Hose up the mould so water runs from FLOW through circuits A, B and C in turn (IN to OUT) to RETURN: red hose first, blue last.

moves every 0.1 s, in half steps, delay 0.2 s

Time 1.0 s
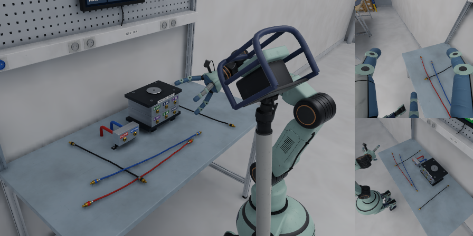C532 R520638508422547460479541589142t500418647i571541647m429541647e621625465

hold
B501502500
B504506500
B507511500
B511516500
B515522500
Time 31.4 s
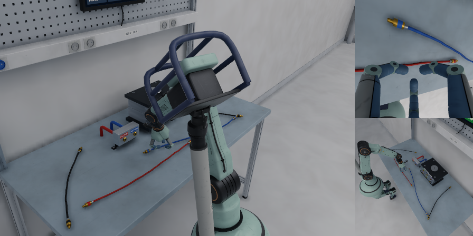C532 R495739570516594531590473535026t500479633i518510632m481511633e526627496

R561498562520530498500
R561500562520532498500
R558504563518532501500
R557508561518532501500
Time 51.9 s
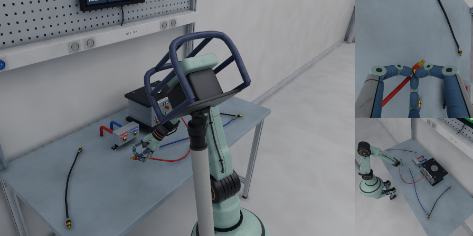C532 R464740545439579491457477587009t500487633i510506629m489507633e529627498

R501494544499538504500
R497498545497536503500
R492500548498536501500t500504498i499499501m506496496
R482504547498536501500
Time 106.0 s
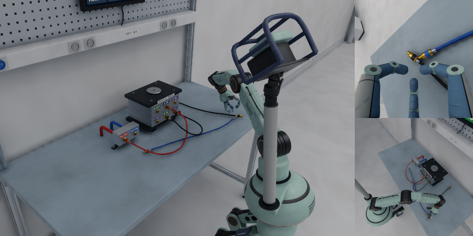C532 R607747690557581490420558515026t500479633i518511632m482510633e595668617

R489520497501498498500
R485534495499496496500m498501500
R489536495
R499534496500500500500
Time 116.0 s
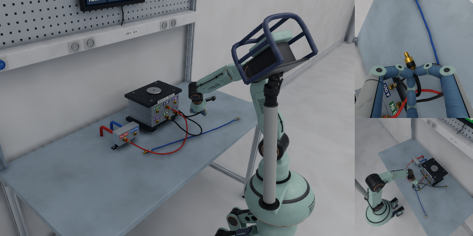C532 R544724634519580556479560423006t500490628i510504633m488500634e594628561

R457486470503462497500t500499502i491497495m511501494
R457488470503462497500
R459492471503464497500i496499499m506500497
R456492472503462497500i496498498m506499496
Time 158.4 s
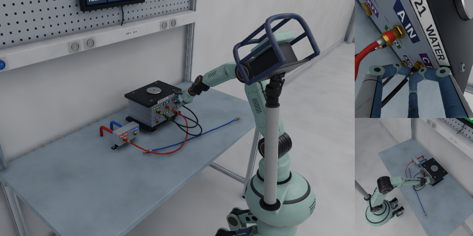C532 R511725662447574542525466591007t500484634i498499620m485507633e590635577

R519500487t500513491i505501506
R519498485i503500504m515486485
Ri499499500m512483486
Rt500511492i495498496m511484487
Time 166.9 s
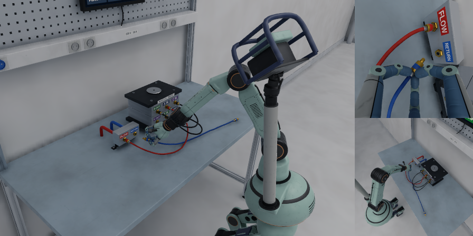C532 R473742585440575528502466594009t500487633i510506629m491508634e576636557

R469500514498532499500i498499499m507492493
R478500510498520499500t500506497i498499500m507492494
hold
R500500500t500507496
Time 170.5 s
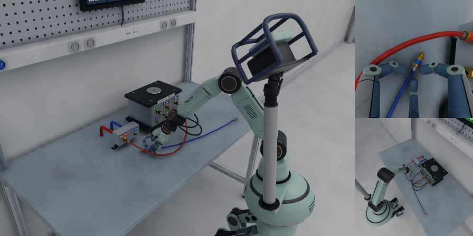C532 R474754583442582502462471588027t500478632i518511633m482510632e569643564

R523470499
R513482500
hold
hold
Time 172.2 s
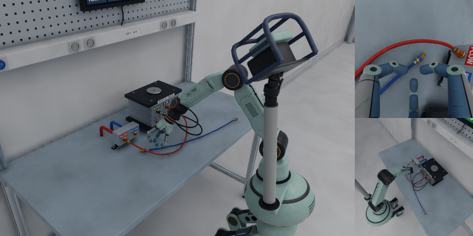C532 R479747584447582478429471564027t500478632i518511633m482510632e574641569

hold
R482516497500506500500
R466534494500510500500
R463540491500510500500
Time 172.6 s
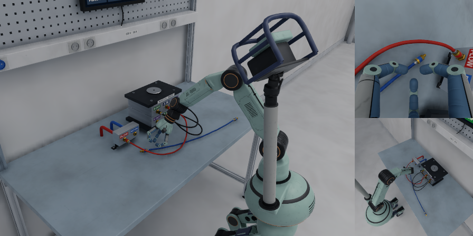C532 R479747584448582476427472562027t500478632i518511633m482510632e573641569

R469534493502510501500
R477530493
R483524495t500505500i496497500m504498500
R489514497
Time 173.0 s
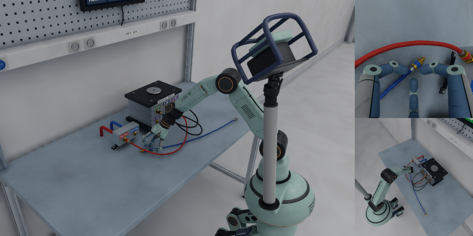C532 R472754583446582480432471567027t500478632i518511633m482510632e567646569

R496508499i496497500m504498500
R502506499t500504500i500501500m504498500
R502508501i500501500m504498500
Rt500504500m504497500
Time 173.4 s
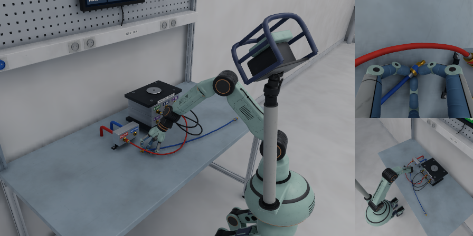C532 R469757582446582481432471568019t500483632i516508632m485509633e564649570

Rt500499500i500501500m504497500
R500506500t500500499i498500500m501499499
Rt500503498i495498498m504498497
R500502500i494498498m504497496
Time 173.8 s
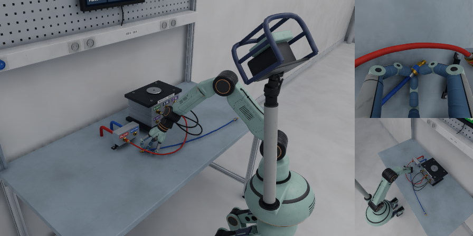C532 R470758582446582481432471568016t500486633i518509632m489507633e564649570

R500496500
R500482500
R500466500m504497497
R501450498t500504498i498499499
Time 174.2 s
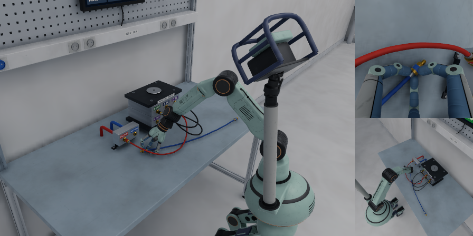C532 R470758582446582481432471568013t500486632i515509631m490507632e564649570

R501446498m505497497
R500462500
Rt500504497i498498499m506496496
Rt500505497i497498499m506495495
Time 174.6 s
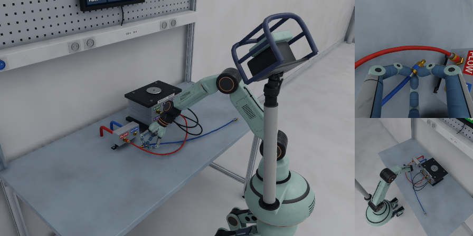C532 R470748582446582481432471568012t500486632i513508630m490507632e568645568

Ri496498499m507495495
Rm507494495
R500494500t500506497i496498499m508494494
R499470498500498500500t500507496i496498499m509493493
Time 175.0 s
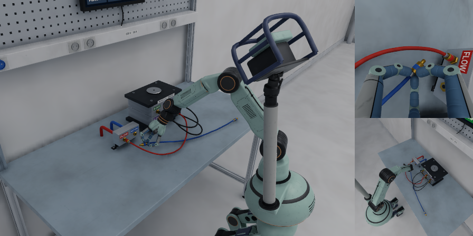C532 R470746582446582481432471568010t500487632i512507629m490507633e569644568

R496444493500494500500i496498499
R485432479500490500500t500508495m510493492
R472438469500488500500i497498499
R458454458500488500500t500508495m510492492
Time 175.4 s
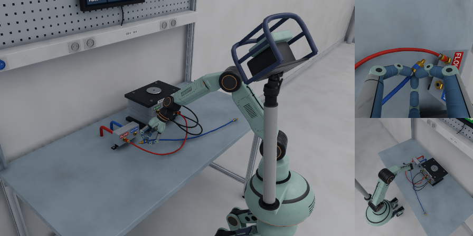C532 R469740581446582480431471566008t500487633i509506628m490507633e571642567

R449474453500490500500
R451486456500492500500
R462490466
R484494489505510497500
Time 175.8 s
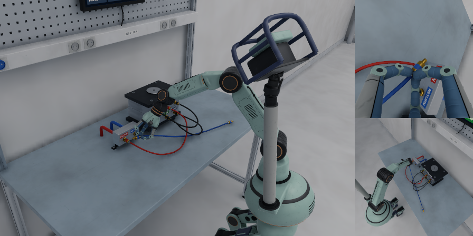C532 R461730573448582476426471560004t500488633i506504626m492509633e569643564

R507500512511524497500
R515500519513532500500
R516502517510536503500
R514504515505536506500t500508495i499500501m509490492
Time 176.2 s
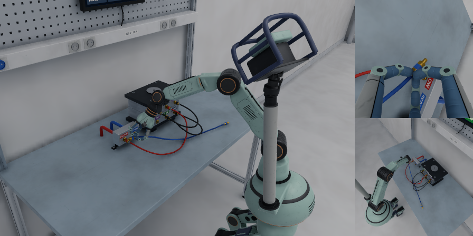C532 R457729570448584482429470564004t500489633i506503626m492509633e567643561

R512506514502536507500t500507496i500500502m508490493
R513508519498536508500i501501502m507491493
R511508518495536509500t500506496i501501502m507491493
R511508518493536508500
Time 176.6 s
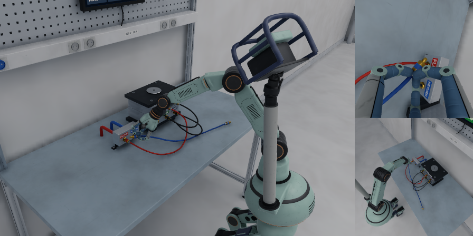C532 R460730574443582500449465579004t500489633i506503626m493509634e572639558

R511508518491536508500
R511510518492534506500
R509512517493534504500
R507512517491536502500
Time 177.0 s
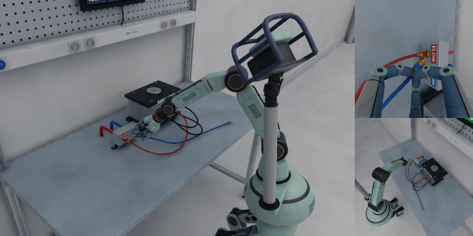C532 R462731578439579512474467591004t500489633i506503627m493510634e574637558

R507514517492538500500
R506516516494538498500
R504518514498536499500
R502522513502536499500
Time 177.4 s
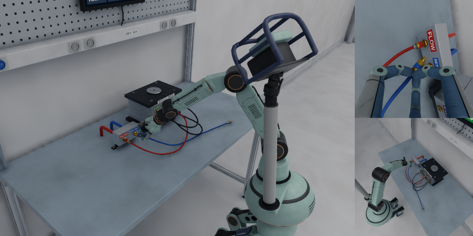C532 R464734582442579522499472596004t500489633i506503627m493510634e572638557

R504526516504532499500
R504528520510520503500
R505524525513506506500
R506516516
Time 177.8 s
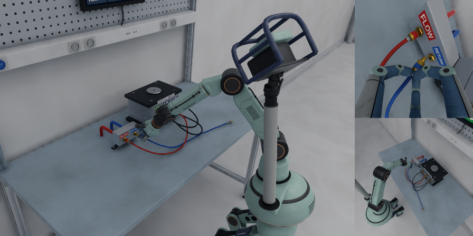C532 R465739586451579536523472593004t500489633i506503627m493510634e568641555

hold
R500500500
hold
hold
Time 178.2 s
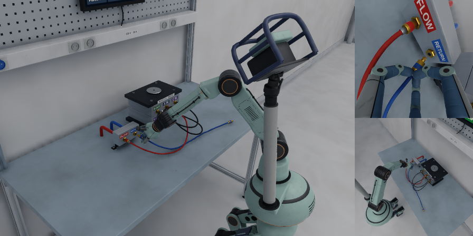C532 R466743589450575542526467591004t500489633i506503627m493510634e566643556

R494500507
R487500515
R487500515
R490500512
R495502509
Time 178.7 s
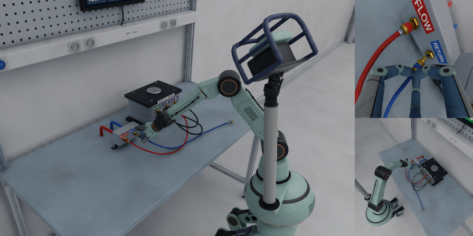C532 R464742591450576542526467591004t500489633i506503627m493510634e565644556

R498504508
R498506508
R498508508
R496504507
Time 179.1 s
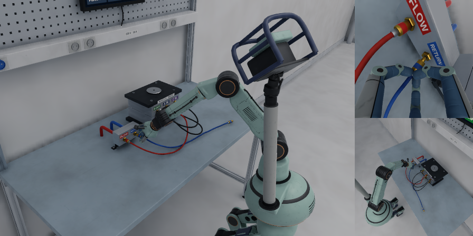C532 R463743593450576542526467591004t500489633i506503627m493510634e564645557

R494500505
hold
Rt500507496i500500502m508490493
Rt500508495i499500501m509489492
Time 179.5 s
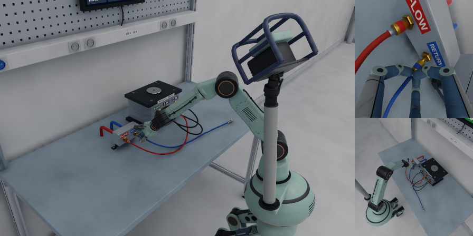C532 R462744594450576542526467591004t500489633i506503627m493510634e563646558

Ri499499500m509489491
R495500503t500510494i497499499m511488489
R489496503501500502500t500512492i495497497m514487486
R482494503t500513492i494497497m514486486
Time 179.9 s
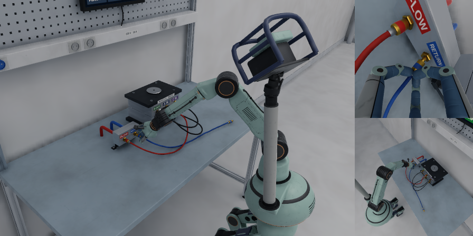C532 R462744594450576542526467591003t500489633i505503627m493509634e563646558

R475492505503500503500
R472492508503500505500
R471496512
R468498517501500502500m516486485
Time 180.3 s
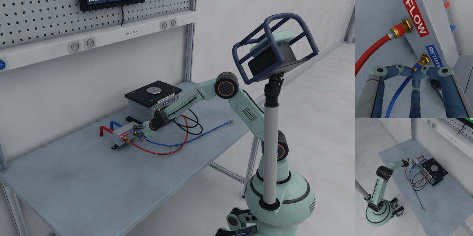C532 R461743594449575543527466590002t500489633i504502626m493509634e563646558

R466500523
R465502525
R470504524
R478502518t500515490i502501504
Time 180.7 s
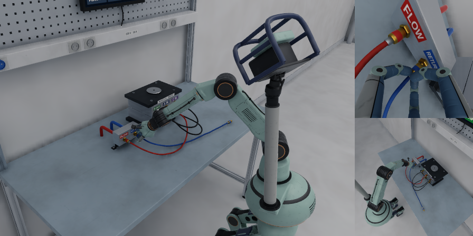C532 R459743594448574543527466590004t500487634i500500624m486508636e561648558

R487502509
R498500499
R508498494
R514498489
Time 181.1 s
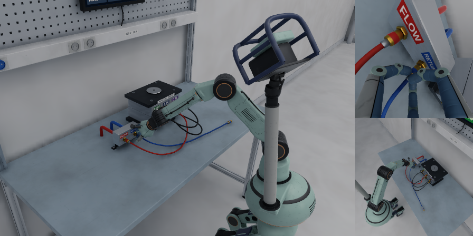C532 R458743595448574544527466590006t500487635i497499621m484507635e561648558

R511498493i499499500
Ri497498498m518486483
Rt500515489i499499500m519485482
hold
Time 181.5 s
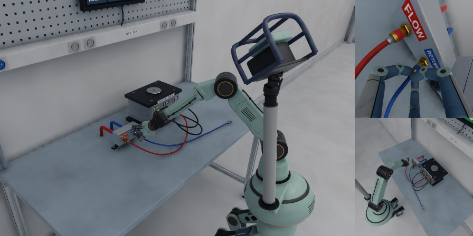C532 R460743593448573544527466590001t500489635i500501624m490509636e563646557

hold
hold
R493498504
R487498509
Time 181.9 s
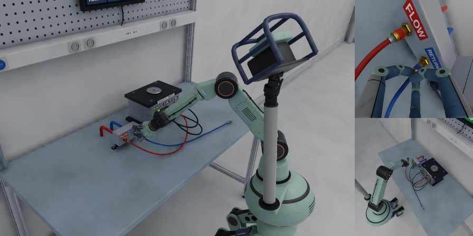C532 R460743593448573544527466590000t500490634i499500623m491510636e563646557

R481498513
R476500516
R473502521
R468502524
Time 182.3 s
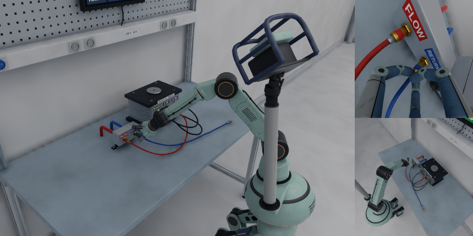C532 R460743593448574543527466590001t500490634i499500623m491510636e562647557

R469504526
R466508529
R469506526i502501505m522487484
R472506523
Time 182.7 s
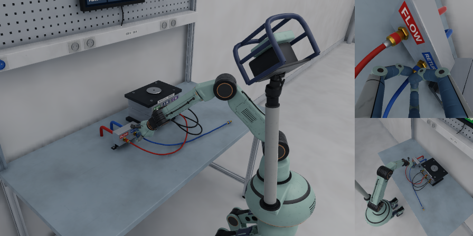C532 R458742595448574544527466590004t500488635i497498620m487507635e561648558

R483504514
R497502503
R507500496
R516500490
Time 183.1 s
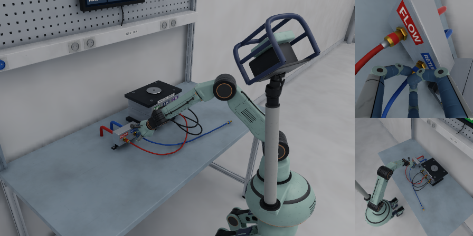C532 R457742595448574543527466590005t500487634i497498619m487506635e561648558

R513500491
R508498494
Rt500515488i498499501m520485481
hold
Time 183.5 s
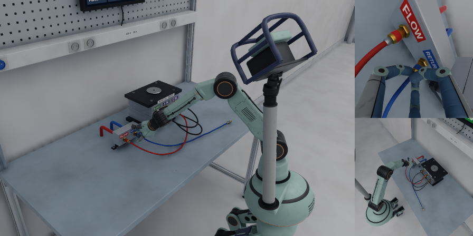C532 R459743594448573544527466590000t500489636i500500623m491509637e562646557

Ri498499501m519485481
Rt500509491i503501504m513489486
Rt500498495i511506507m501496492
Rt500490497i517510509m492501495
Rt500489498i518510509m490502497
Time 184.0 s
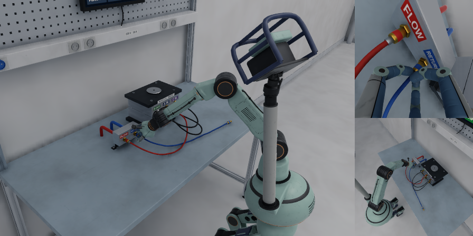C532 R459743594448573544527466590000t500490635i500501624m492510637e562646557

Rm489502500
Rt500497500i505503501m494501500
Ri501501500m498499500
hold
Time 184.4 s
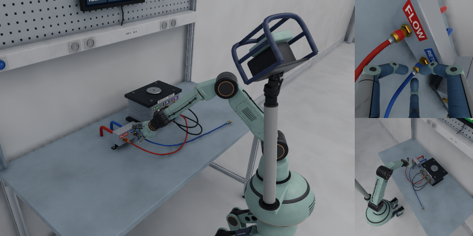C532 R460742593448573544527466590026t500479632i518510633m482511632e563646557

R503498497
R506496495498500499500
R515486492485498500500
R524474490472494502500
R537458496468494509500
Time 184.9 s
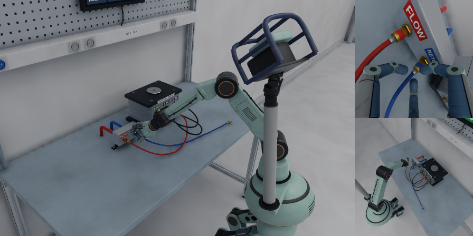C532 R460742593448573543527466590027t500479632i518511633m481510632e563645557

R549448504468498516500
R560446522477504520500
R566446539484510525500
R560456543491514524500
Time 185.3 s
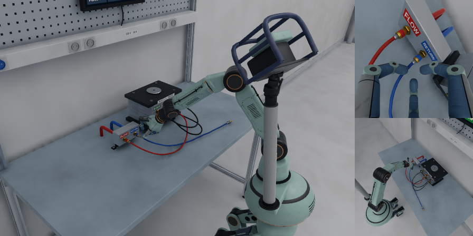C532 R468734591442577525526488596026t500479632i518511633m482510632e575637559

R550466542496516520500
R547470545499516518500
R550466548500518521500
R557466555502522521500
